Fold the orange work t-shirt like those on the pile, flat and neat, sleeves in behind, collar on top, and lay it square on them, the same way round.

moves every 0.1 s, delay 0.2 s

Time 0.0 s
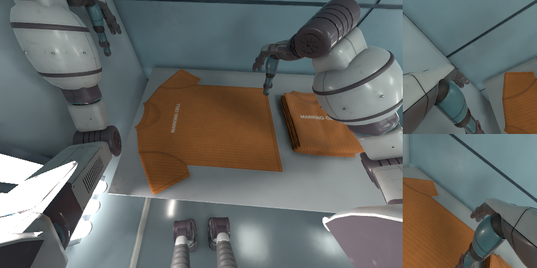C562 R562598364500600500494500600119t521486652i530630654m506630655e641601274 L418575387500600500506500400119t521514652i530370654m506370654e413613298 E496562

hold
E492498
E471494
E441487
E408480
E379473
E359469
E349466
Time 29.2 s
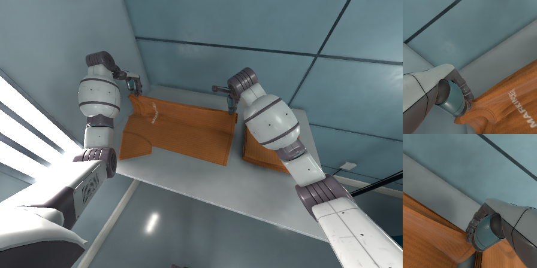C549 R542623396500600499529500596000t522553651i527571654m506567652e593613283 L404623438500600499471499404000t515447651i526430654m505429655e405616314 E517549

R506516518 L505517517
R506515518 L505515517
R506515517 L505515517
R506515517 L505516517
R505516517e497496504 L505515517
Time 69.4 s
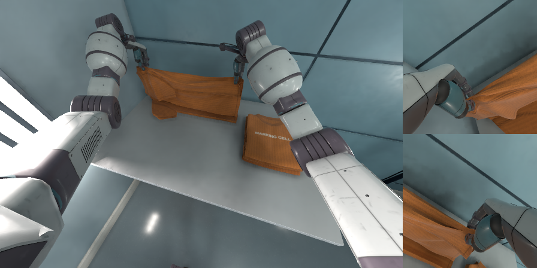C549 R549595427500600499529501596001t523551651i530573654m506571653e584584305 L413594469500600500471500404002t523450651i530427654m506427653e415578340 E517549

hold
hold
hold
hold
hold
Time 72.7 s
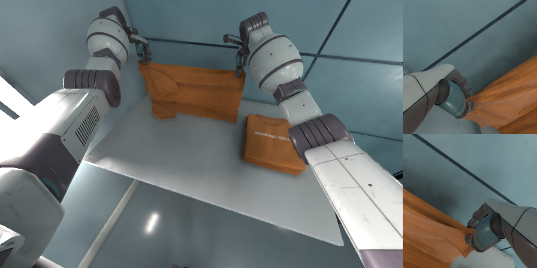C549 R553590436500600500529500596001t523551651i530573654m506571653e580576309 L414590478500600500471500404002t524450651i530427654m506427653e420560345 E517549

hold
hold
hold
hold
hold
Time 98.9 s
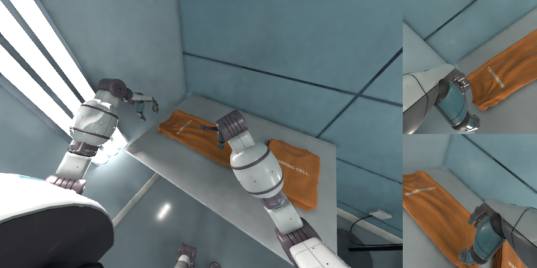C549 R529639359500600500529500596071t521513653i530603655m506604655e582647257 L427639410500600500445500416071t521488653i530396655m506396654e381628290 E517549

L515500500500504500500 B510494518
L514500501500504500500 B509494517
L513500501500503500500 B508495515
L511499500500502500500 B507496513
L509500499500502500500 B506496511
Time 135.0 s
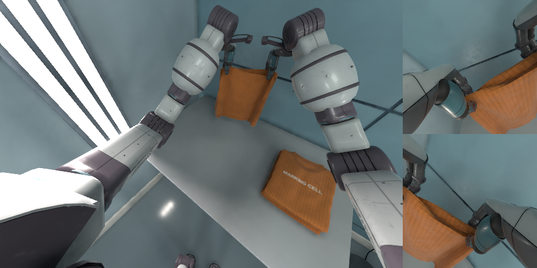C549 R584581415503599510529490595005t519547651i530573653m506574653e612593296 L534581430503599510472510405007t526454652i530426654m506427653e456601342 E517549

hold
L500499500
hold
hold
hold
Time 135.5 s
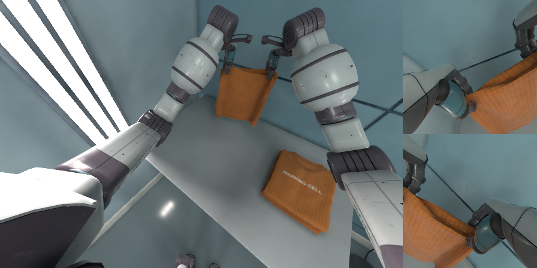C549 R584581415503599510529490595005t519547651i530573653m506574653e612593296 L535581430503599510471510405007t526454652i530426654m506427653e455601342 E517549

hold
E495499
E475492
E450484
E433478
E438480
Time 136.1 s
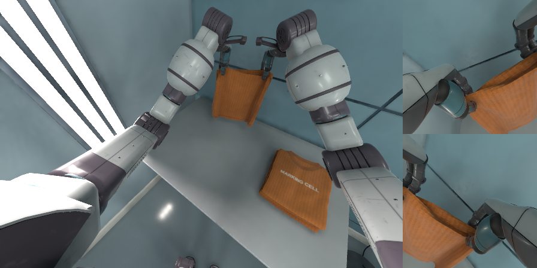C547 R568582421502599510521490597005t519547651i530573653m506574653e606593305 L518582432502599510479510403007t526454652i530426654m506427653e446601338 E512547

hold
hold
hold
hold
hold
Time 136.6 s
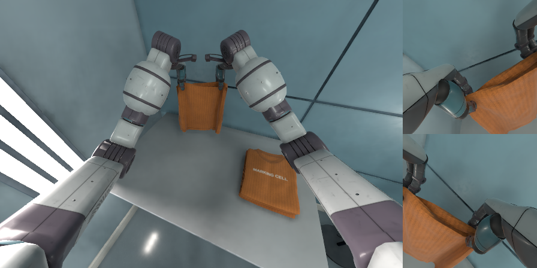C543 R525584430500599510499490599005t519547651i530573653m506574653e587595325 L474583430500599510501510401007t526454652i530426654m506427653e424603323 E500543

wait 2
B499499498
B496495492
B491488481
B485481469
R507497497500500501500 B480476459
B477472452
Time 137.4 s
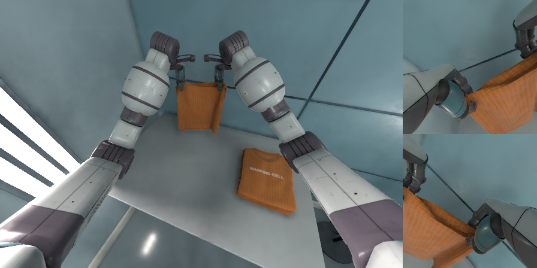C544 R526584430501600510499490600005t519547651i530572653m506574653e592594322 L474584430501599510501510401007t526454652i530426654m506427653e429603322 E500543

B475469448
B473467445
B473468445
B474470448
B477472454
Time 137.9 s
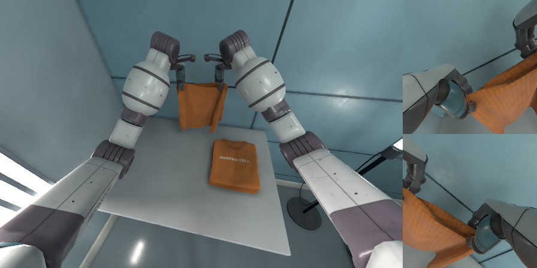C544 R525584430500600510499490600005t519547651i530572653m506574653e591594322 L474583430500599510501510401006t526454652i530426654m506427653e428603323 E500543

B481476461
B486482470
B491489481
B497496492
R495501502
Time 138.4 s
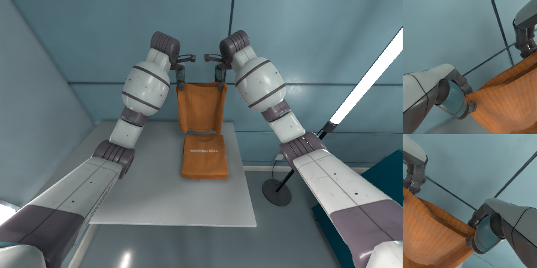C543 R525583430499599510499490599005t519547651i530572653m506574653e586595326 L474583430499599511501511401006t526454652i530426654m506427653e423603324 E500543

hold
hold
hold
hold
hold
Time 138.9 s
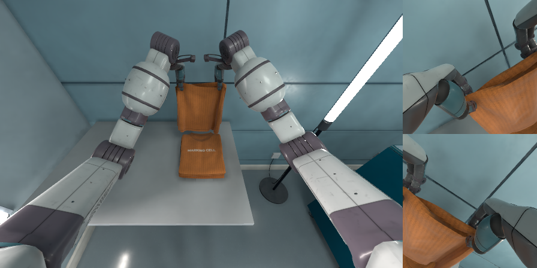C544 R525584430500600510499490600005t519547651i530572653m506574653e588594325 L474583430500599510501510401006t526454652i530426654m506427653e425603322 E500543

hold
hold
hold
hold
hold
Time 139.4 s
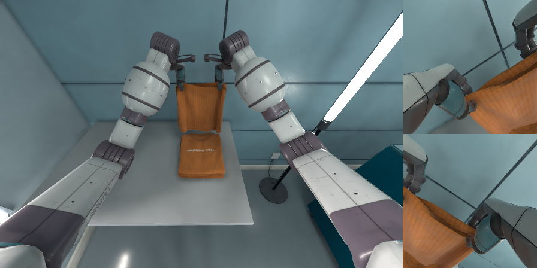C544 R525584430500600510499490600005t519547651i530572653m506574653e587594325 L474583430500599510501510401006t526454652i530426654m506427653e424603323 E500543

hold
hold
hold
hold
R500500500 L500500500
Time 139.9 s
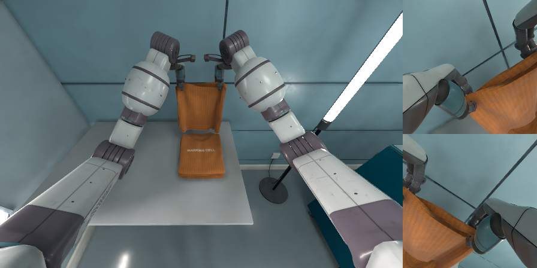C543 R525583430500600510499490600005t519547651i530572653m506574653e587594325 L474583430500599510501510401006t526454652i530426654m506427653e424603323 E500543

hold
hold
hold
hold
hold
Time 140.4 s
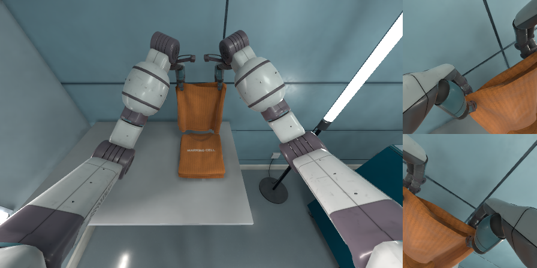C543 R525583430500600510499490600005t519547651i530572653m506574653e587594325 L474583430500599510501510401006t526454652i530426654m506427653e424603323 E500543

hold
hold
hold
hold
hold
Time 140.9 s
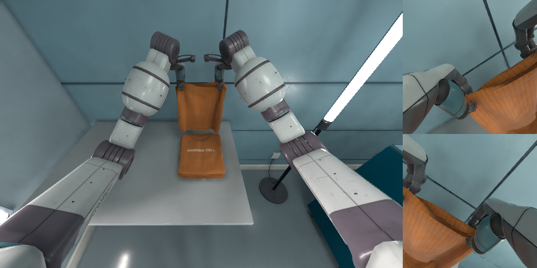C543 R525584430500600510499490600005t519547651i530572653m506574653e587594325 L474583430500599510501510401006t526454652i530426654m506427653e424603323 E500543

hold
hold
hold
hold
hold
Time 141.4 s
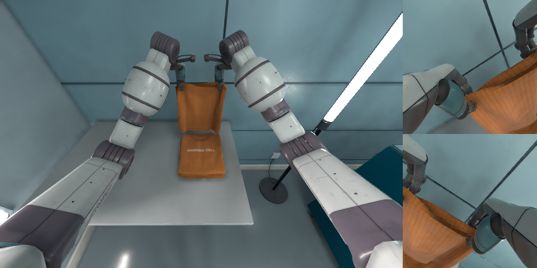C543 R525583430500600510499490600005t519547651i530572653m506574653e587594325 L474583430500599510501510401006t526454652i530426654m506427653e424603323 E500543

hold
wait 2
R500500502 L500500501
R500500505 L500501503
R500500507 L500501506
R500500508 L499501508
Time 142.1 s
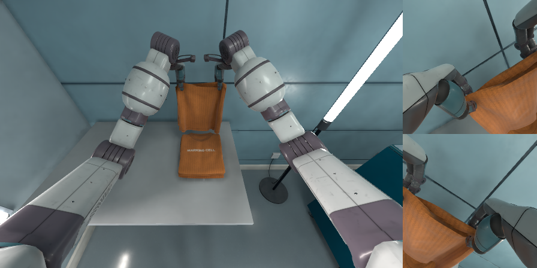C543 R525584431500600510499490600005t519547651i530572653m506574653e587594325 L474583431500599510501510401006t526454652i530426654m506427653e424602323 E500543

R499501510 L499501510
R499502511 L499502511
R499503513 L499503513
R500504514 L499504514500500500500
R500505515 L499505515
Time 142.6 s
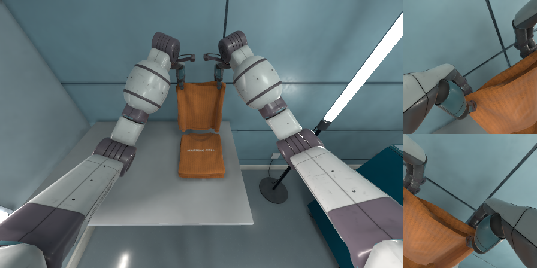C543 R525585438500600510499490600005t519547651i530572653m506574653e584592327 L473585437500599510501510401006t526454652i530426654m506427653e426600325 E500543

R500507516 L499506516
R499507515 L499508515
R499507514 L499508514
R499508513 L499508513e495493503
R500509512 L499508512e489490503
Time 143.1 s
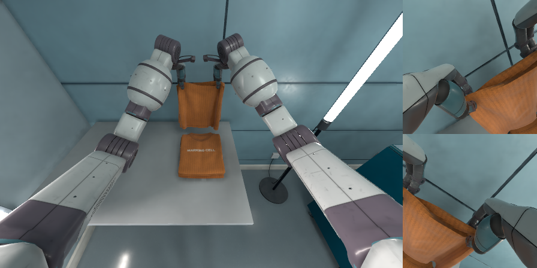C543 R525588445500600509499491600005t519547651i530572653m506574653e580590329 L473588445500600509501510400006t526454652i530426654m506427653e428597326 E500543

R500510510 L499510510e492493501
R499510509 L500511509
R500513509 L500513509
R500516509 L500516509
R500517508 L500517508
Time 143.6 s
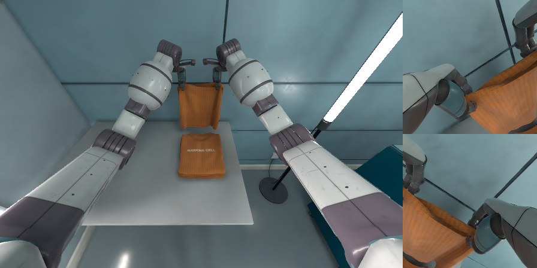C543 R524594451500600510499490600005t519547651i530572653m506574653e578590330 L473594451500600510501510400006t526454652i530426654m506427653e426595328 E500543

R500516507 L500516507
R501515505 L500516505
R500514502 L500515502
R500513498 L500513497
R500513493 L500512492
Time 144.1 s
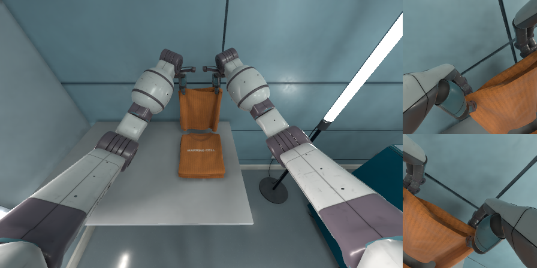C544 R524603454500600510499490600005t519547651i530572653m506574653e576592329 L473603454500600510501510400006t526454652i530426654m506427653e428597326 E500543

R501512487 L500511488
R501509484 L500510484
R500508483e512512492 L500507483
R500506483 L500507483
R501506484 L499506484
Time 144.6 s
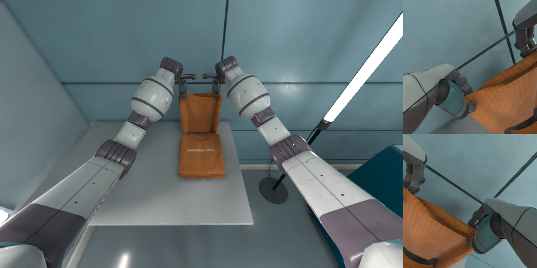C543 R524608448500599510499490599005t519547651i530572653m506574653e580599325 L473609447500599511501511401006t526454652i530426654m506427653e424605322 E500543

R500504485 L500504485
R500504484 L500504484
R500505483 L500504483
R501503484 L500503484
R500501486 L500501486
